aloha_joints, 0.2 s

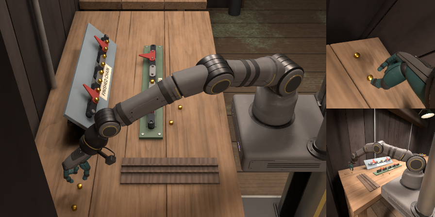R joints -29 64 -15 52 15 29 1, 665 244 43, 0 0 -100, 96 27 0, 15, tips 12 20 104, 13 58 106, 6 37 62. Torso joints 580. Base. Camera 416 975 984, 0 -74 -67, -100 0 0
[-0.503, 1.115, -0.264, 0.899, 0.253, 0.504, 0.011, 0.19, 0.012, 0.020, 0.104, 0.013, 0.058, 0.106, 0.006, 0.037, 0.062, 0.580, 0.000, 0.000, 0.000]

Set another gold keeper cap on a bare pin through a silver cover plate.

[-0.501, 1.133, -0.261, 0.896, 0.255, 0.490, 0.010, 0.19, 0.013, 0.020, 0.104, 0.012, 0.058, 0.106, 0.006, 0.037, 0.062, 0.580, 0.000, 0.000, 0.000]
